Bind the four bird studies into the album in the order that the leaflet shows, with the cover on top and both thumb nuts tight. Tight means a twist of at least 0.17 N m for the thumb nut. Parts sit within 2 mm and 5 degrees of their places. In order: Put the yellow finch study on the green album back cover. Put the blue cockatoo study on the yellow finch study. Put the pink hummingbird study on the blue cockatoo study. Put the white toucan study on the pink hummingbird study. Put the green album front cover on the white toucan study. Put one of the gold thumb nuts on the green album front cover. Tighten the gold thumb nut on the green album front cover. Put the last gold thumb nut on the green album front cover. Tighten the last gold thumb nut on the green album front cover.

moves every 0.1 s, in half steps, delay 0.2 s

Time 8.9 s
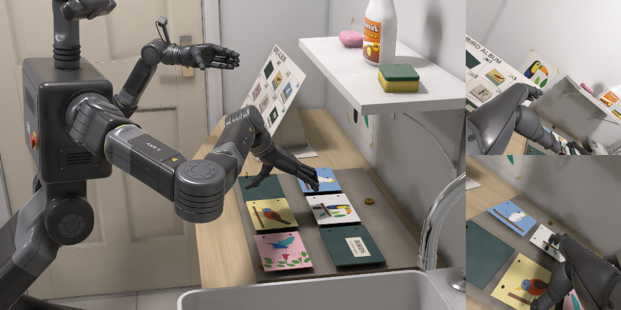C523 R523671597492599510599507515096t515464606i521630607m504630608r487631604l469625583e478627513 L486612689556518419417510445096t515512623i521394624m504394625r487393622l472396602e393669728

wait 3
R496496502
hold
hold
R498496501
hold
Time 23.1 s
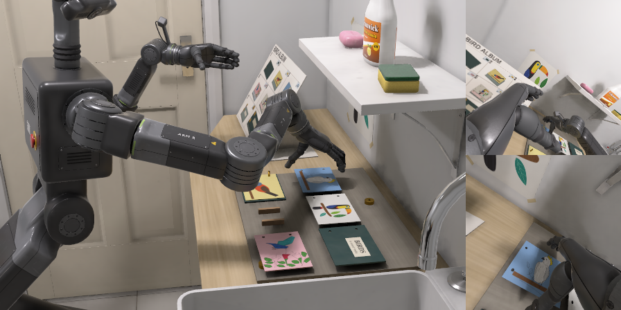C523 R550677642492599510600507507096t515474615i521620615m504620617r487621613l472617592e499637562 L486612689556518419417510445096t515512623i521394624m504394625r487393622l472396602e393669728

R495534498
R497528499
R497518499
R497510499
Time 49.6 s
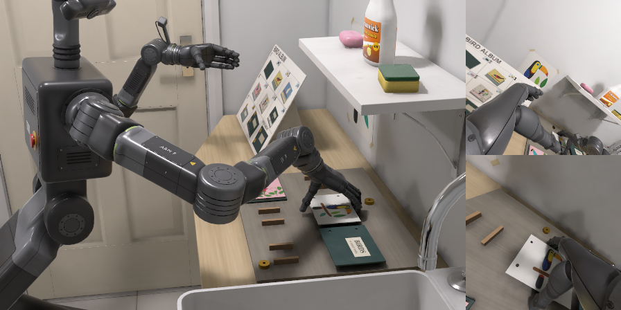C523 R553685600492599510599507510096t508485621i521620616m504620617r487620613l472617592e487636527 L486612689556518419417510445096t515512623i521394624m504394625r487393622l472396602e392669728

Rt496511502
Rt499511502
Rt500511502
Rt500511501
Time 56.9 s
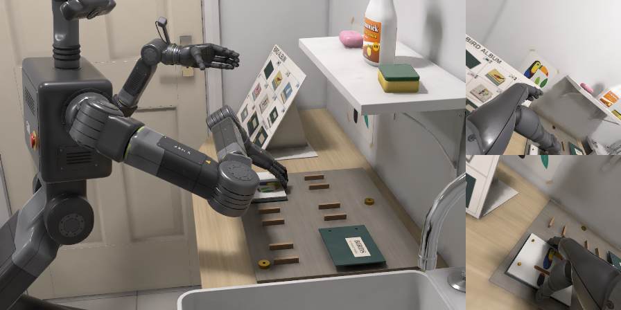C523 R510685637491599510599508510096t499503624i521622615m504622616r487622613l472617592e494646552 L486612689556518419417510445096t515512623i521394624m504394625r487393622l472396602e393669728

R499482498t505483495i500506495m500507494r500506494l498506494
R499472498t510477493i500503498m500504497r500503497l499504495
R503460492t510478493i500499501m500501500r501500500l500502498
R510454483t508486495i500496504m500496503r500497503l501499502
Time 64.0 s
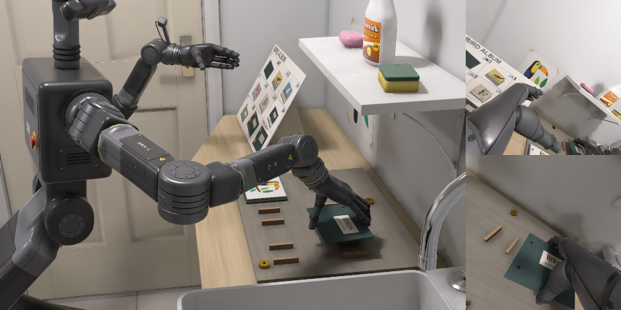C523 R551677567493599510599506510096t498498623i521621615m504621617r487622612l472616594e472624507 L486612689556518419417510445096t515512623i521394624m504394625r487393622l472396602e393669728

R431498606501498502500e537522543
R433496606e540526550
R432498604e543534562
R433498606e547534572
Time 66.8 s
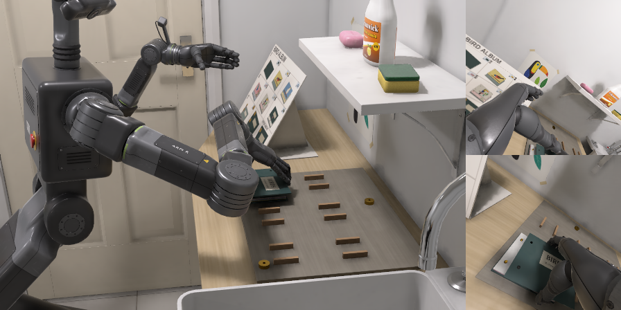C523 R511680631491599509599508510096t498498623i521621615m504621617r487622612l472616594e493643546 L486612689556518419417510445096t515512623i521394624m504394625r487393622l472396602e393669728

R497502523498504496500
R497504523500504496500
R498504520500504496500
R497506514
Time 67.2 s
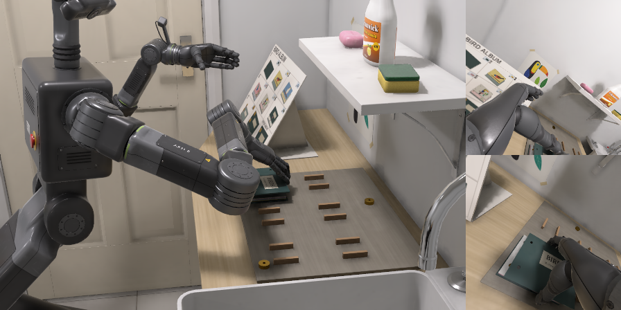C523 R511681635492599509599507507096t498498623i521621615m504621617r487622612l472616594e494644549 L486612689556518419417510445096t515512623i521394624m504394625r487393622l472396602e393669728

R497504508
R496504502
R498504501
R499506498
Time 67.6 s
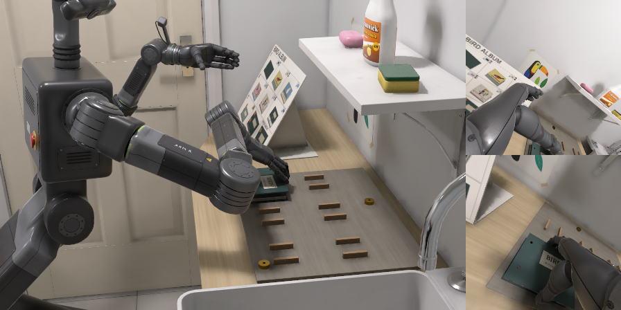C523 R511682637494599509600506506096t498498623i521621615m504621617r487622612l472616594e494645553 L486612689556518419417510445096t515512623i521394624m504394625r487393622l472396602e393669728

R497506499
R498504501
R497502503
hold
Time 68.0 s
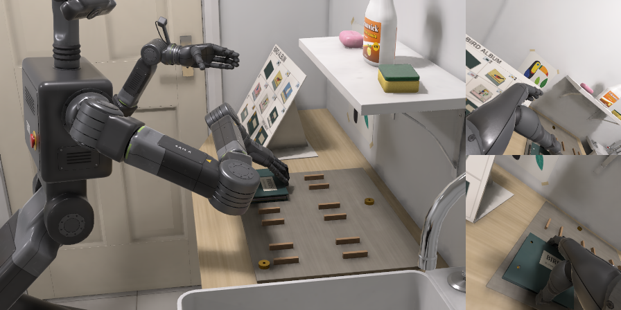C523 R511684637494599509600506506096t499498623i521621614m504621617r487622612l472616594e494646553 L486612689556518419417510445096t515512623i521394624m504394625r487393622l472396602e393669728

R498500496
R501500493
R502500490
hold
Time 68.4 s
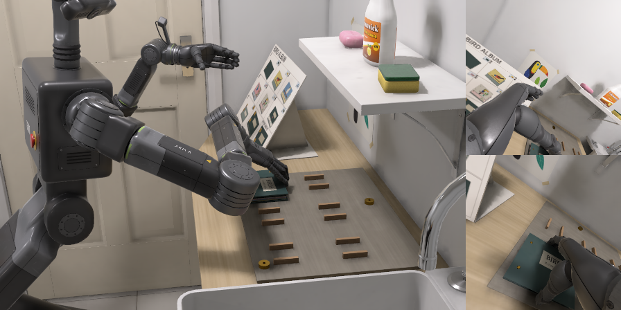C523 R511684638494599509600506506096t499498623i521621615m504621617r487622612l472616594e494646553 L486612689556518419417510445096t515512623i521394624m504394625r487393622l472396602e393669728

R497500499
R497502503
R497504503
R498504501
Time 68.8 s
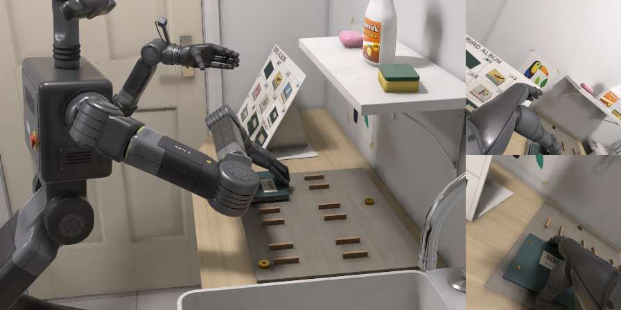C523 R511685637494599509600506506096t499498623i521621615m504621617r487622612l472616594e494646552 L486612689556518419417510445096t515512623i521394624m504394625r487393622l472396602e393669728

R498504501
hold
hold
hold
Rt500504501i500499501m500499500r500499501
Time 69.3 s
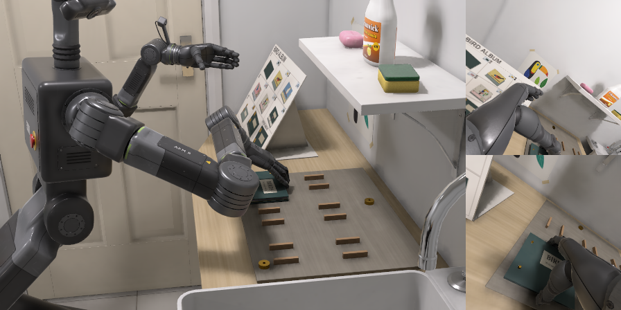C523 R511686637494599509600506506096t498497623i521621614m504621617r487622612l472616594e494647553 L486612689556518419417510445096t515512623i521394624m504394625r487393622l472396602e393669728

Rt501500500i501500500m500501500r500500501
Rt500499499i500501499m500501499r500501499l500501499
R497500499t500498499i500502498m500502498r500502498l500502498
R497496499t500498499i500502498m500503498r500502497l500503497
R497492499t500497499i500503498r500503498
R499480498t503492498i500501500m500500501r501500500l500501499
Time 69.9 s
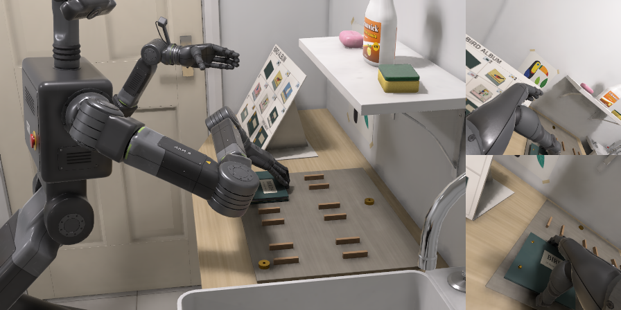C523 R511686637494599509600506506096t498496622i521623613m504623615r487624611l472616593e494647553 L486612689556518419417509445096t515512623i521394624m504394625r487393622l472396602e393669728

R504470498t510485495i500499501m500497502r500498502
R517460493t513484495i500496503m500496502r500495503
R535458485t511487496i500495503
R561464475497500499500t507493498e509466479
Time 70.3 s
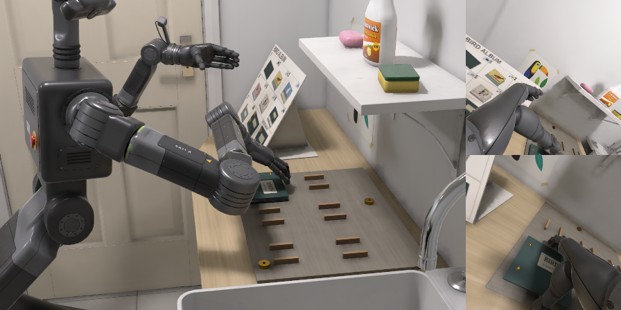C523 R511682637494599509600506506096t504485619i521624613m504623616r487624611l472617593e494646553 L486612689556518419417510445096t515512623i521394624m504394625r487393622l472396602e393669728

R587474464497500497500
R604484459497498497500t502498499
R612492456497498497500t502499499
R615496454496498495500
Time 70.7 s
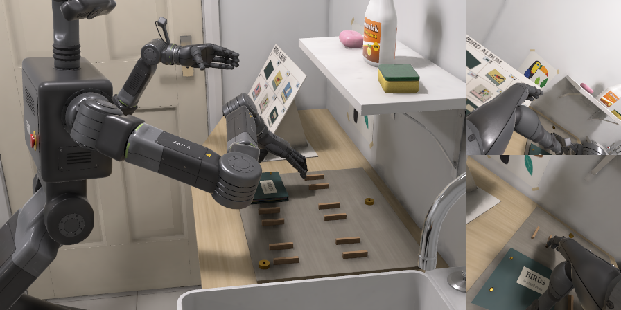C523 R525676632494600508600505506096t514475616i521620615m504621617r487621613l472616593e496640549 L486612689556518419417510445096t515512623i521394624m504394625r487393622l472396602e393669728

R614498455496498495500
R614498455496498495500
R615498454496498495500e508482508
R614498455496498495500e511482515 L497498499
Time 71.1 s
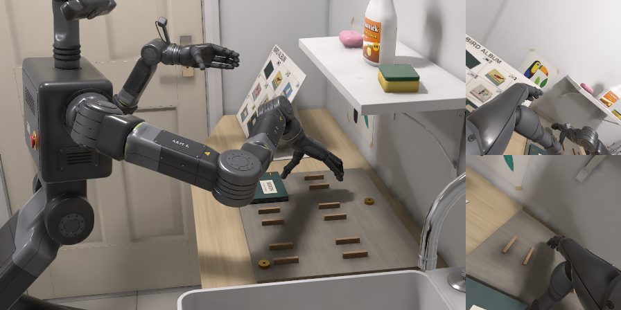C523 R548676623496600504600504508096t515474615i521620615m504621617r487621613l472616593e496637546 L486612689556518419417510445096t515512623i521394624m504394625r487393622l472396602e393669728

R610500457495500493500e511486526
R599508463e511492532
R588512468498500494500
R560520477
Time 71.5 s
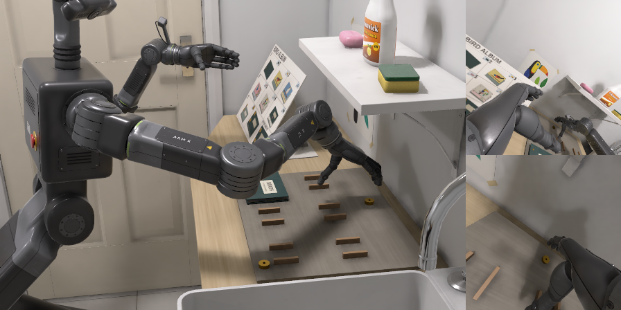C523 R571676614498600501600502509096t515474615i521620615m504621617r487621613l472616593e497634549 L486612689556518419417510445096t515512623i521394624m504394625r487393622l472396602e393669728

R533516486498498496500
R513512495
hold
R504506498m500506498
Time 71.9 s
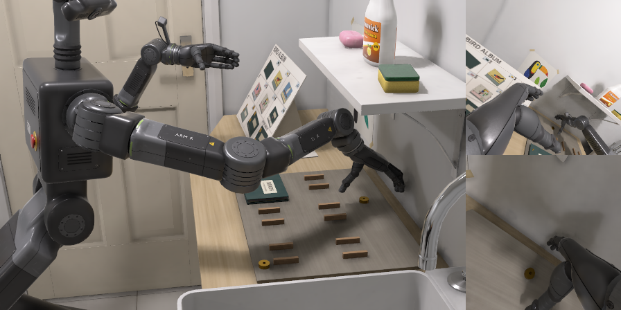C523 R582679610500600501600500510096t515474615i521620615m504616618r487621613l472616593e499633554 L486612689556518419417510445096t515512623i521394624m504394625r487393622l472396602e393669728

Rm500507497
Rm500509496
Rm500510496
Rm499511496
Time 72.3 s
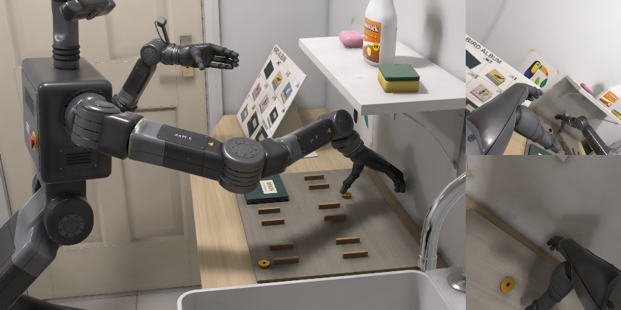C523 R583680610501600500600499510096t515474615i521620615m504614619r487621613l472616593e499634554 L486612689556518419417510445096t515512623i521394624m504394625r487393622l472396602e393670728

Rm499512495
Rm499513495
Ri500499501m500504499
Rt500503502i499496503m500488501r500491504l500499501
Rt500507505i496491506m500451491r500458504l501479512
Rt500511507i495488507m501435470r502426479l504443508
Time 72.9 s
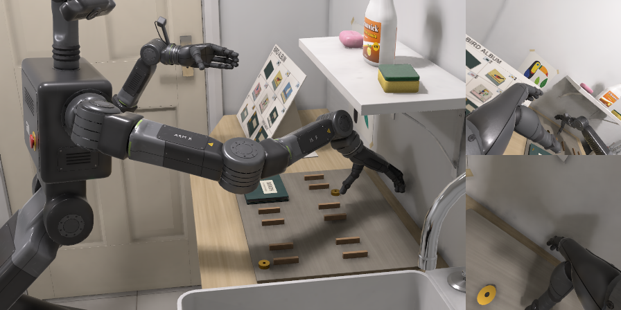C523 R583680610501600500600499509096t515474615i521619616m504615619r487621613l472616593e499634554 L485612689556518419417510445096t515512623i521394624m504394625r487393622l472396602e393670728

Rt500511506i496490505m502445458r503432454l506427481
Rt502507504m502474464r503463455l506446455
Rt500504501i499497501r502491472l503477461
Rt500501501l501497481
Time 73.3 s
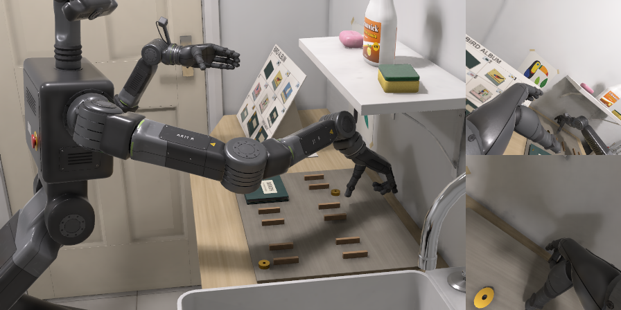C523 R584680609500600500600500509077t515486622i516607623m506547586r489543584l477548592e499634555 L486612689556518419417510445096t515512623i521394624m504394625r487393622l472396602e393670728

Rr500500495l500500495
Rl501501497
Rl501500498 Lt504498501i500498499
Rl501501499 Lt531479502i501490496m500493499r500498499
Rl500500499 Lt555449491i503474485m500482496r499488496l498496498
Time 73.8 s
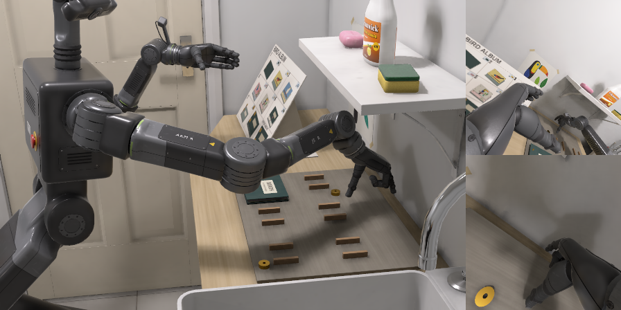C523 R583680609500600500600500509072t516488623i515605623m506543575r490540567l478539561e499634555 L486612689556518419417510445096t515512623i521394624m504394625r487393622l472396602e393670728

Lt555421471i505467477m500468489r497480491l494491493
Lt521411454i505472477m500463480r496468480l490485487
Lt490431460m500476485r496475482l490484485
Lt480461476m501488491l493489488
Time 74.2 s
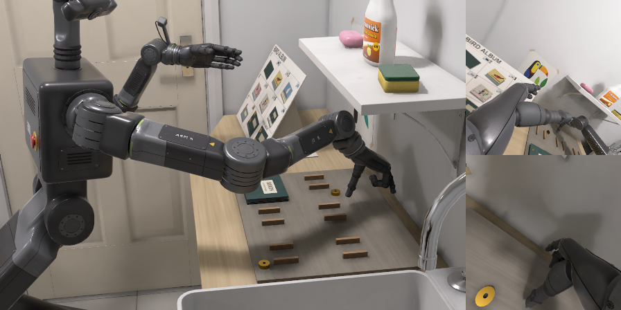C523 R583680609500600500600500510072t516488623i515605623m506543575r490540566l479539560e499634555 L486612689556518419417510445079t569468616i524373613m504376622r486382618l470393601e393669728

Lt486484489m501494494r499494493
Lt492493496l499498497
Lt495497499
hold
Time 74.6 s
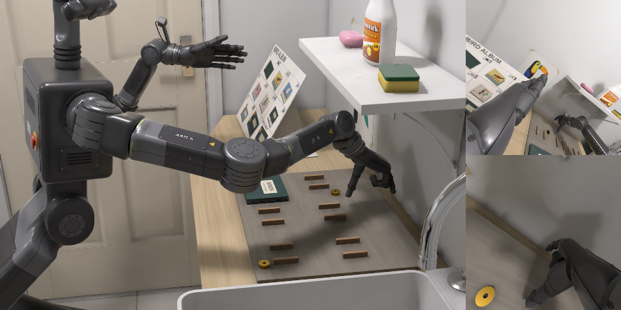C523 R583680609500600500600500510072t516488623i515605623m506543575r490540566l479539560e499634555 L486612689556518419417510445031t562401577i527360602m504350606r483357600l461379588e393669728

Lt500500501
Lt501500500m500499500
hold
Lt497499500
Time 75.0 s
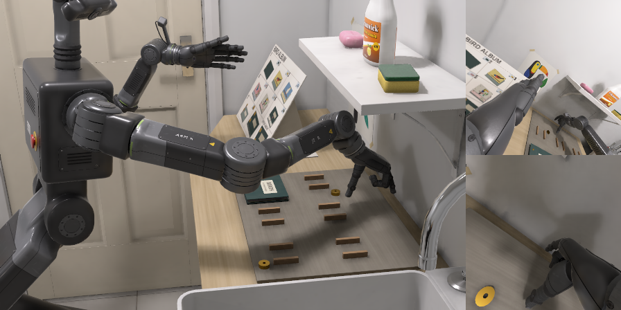C523 R583680609500600500600500510072t516488623i515605623m506543575r490540566l479539560e499634555 L486612689556518419417510445028t557397575i527360601m505347602r482355597l460377585e393670728

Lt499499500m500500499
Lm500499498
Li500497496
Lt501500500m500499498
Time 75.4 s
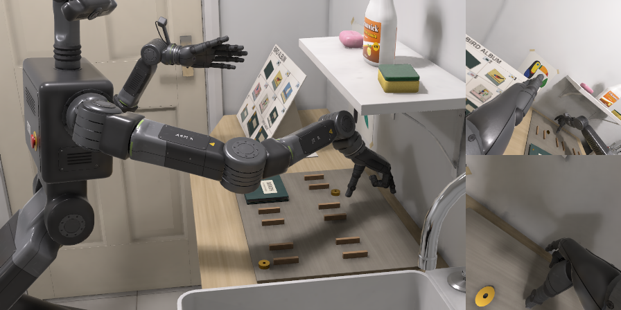C523 R583680609500600500600500510072t516488623i515605623m506543575r490540566l479539560e499634555 L486612689556518419417510445028t556396575i527360601m505347603r482355597l460377585e393670728

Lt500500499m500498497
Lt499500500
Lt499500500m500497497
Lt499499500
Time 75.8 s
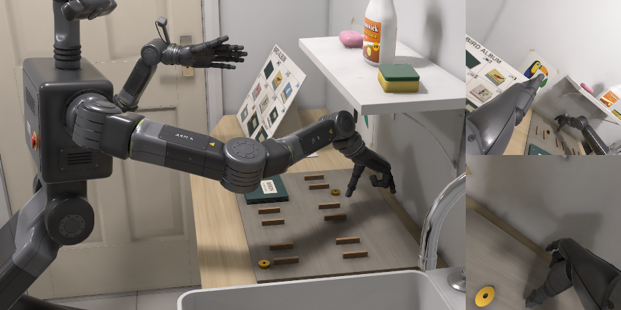C523 R583680609500600500600500510072t516488623i515605623m506543575r490540566l479539560e499634555 L486612689556518419417510445027t557397574i526360601m505349605r482355597l460377585e393670728

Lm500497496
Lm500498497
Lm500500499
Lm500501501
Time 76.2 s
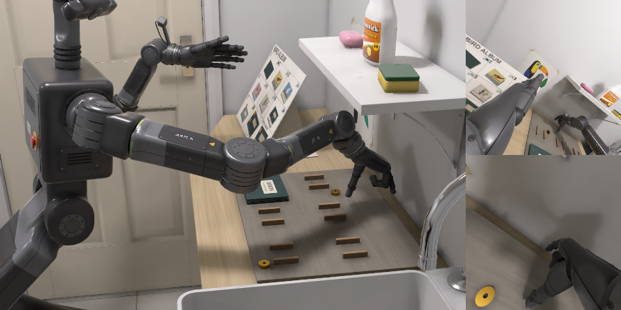C523 R583680609500600500600500510072t516488623i515605623m506543575r490540566l479539560e499634555 L486612689556518419417510445028t556396574i526360601m505346602r482355597l460377585e393670728

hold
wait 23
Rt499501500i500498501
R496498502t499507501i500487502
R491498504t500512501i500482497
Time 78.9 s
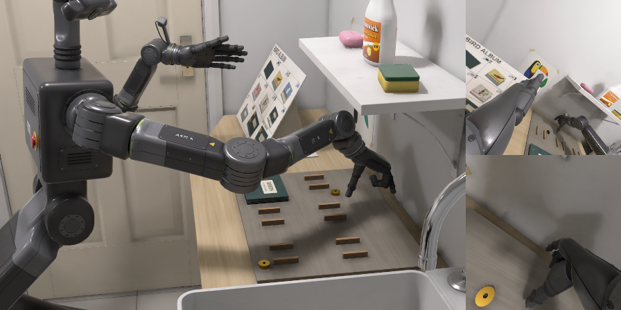C523 R583680609500600500600500510072t516488623i515605623m506543575r490540566l479539560e499634555 L486612689556518419417510445028t556396574i526360601m505347602r482355597l460377585e393670728

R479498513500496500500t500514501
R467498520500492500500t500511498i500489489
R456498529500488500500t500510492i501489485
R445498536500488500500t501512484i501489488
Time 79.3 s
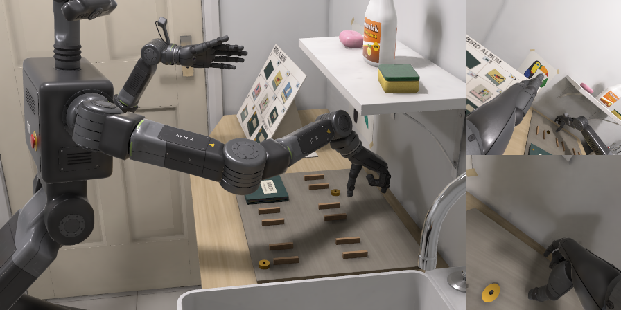C523 R581680611500600500599500511049t515501624i515587621m506543575r490540566l479539560e499634554 L486612689556518419417510445028t556396574i526360601m505347602r482355597l460377585e393670728

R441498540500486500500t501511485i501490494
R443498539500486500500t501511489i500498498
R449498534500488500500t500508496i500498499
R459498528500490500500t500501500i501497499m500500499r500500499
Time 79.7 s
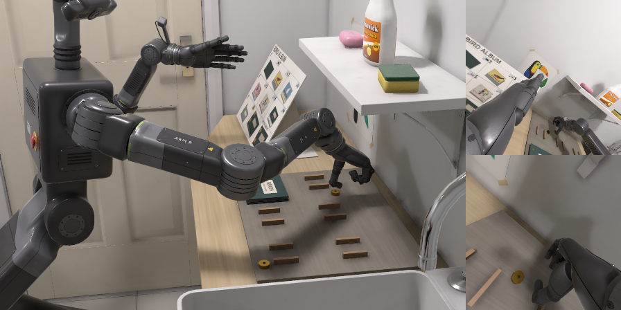C523 R570680618500600500598500520028t516515609i516573608m506543575r490540566l479539560e498636551 L486612689556518419417510445028t556396574i526360601m505347602r482355597l460377585e393670728

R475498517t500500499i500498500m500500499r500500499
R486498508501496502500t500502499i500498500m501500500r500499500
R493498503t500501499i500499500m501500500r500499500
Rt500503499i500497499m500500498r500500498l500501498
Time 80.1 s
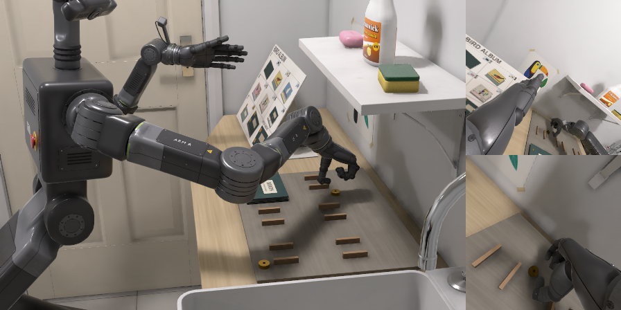C523 R564681623501600500597499526023t516519607i517571607m506544574r490540566l479539559e497637550 L486612689556518419417510445028t556396574i526360601m505347602r482355597l460377585e393670728

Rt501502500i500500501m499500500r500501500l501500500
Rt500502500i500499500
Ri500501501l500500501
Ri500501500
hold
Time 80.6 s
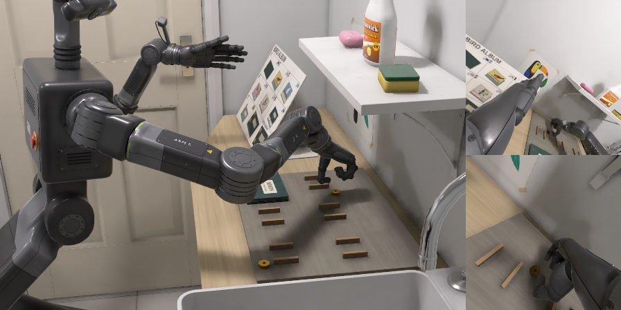C523 R563681624500600500596500526019t517523606i517570607m506543573r490540565l479539559e497637550 L486612689556518419417510445028t556396574i526360601m505347602r482355597l460377585e393670728

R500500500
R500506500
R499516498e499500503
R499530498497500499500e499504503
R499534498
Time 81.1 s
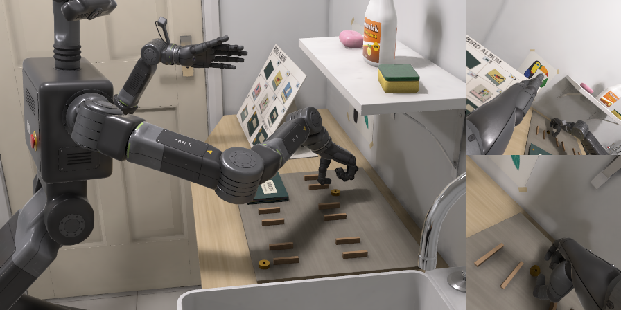C523 R563681624500600500596500526019t516523606i517571608m506543574r490541566l478539559e497638550 L486612689556518419417510445028t556396574i526360601m505347602r482355597l460377585e393670728

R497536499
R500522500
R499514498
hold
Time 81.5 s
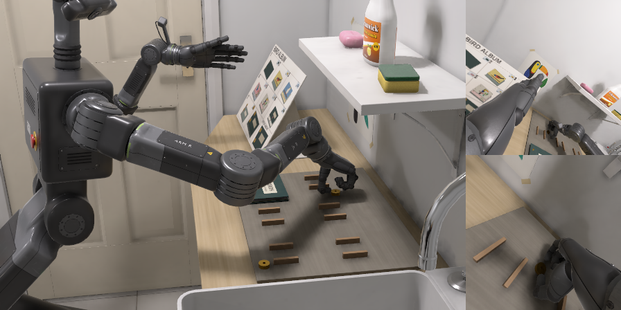C523 R563689623500600499596500526019t516523606i517571608m506543574r490541566l478539559e496639550 L486612689556518419417510445028t556396574i526360601m505347602r483355597l460377585e393669728

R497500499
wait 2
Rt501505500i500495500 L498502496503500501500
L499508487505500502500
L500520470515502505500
